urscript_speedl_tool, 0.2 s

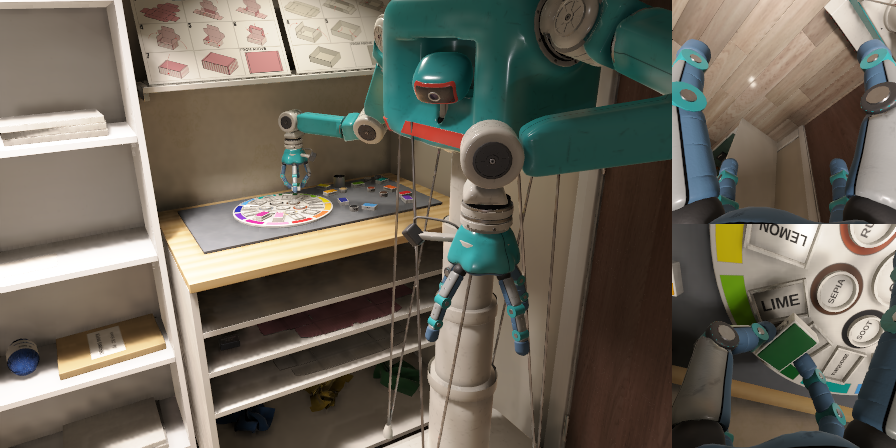R -151 485 1683, 0 100 0, -100 0 -3, 25, tips 0 -18 123, 90 0 113, 0 21 123, -90 0 114. L 170 352 581, 0 100 0, -44 0 90, 126, tips 0 73 123, 73 0 123, 0 -73 123, -73 0 123. Base. Camera 550, -1 35 94, 100 4 0

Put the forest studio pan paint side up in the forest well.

speedl(in_tool([-0.016, 0.138, 0.050, -0.01, -0.02, 0.15]), a=5) # right
rq_move(235) # right
set_thumb([0.000, 0.000, 0.000]) # right
set_index([0.000, 0.000, 0.000]) # right
set_middle([0.000, 0.000, 0.000]) # right
set_ring([0.000, 0.000, 0.000]) # right
speedl(in_tool([0.000, 0.000, 0.000, 0.00, 0.00, 0.00]), a=5) # left
rq_move(0) # left
set_thumb([0.000, 0.000, 0.000]) # left
set_index([0.000, 0.000, 0.000]) # left
set_middle([0.000, 0.000, 0.000]) # left
set_ring([0.000, 0.000, 0.000]) # left
set_base([0.000, 0.000, 0.00])
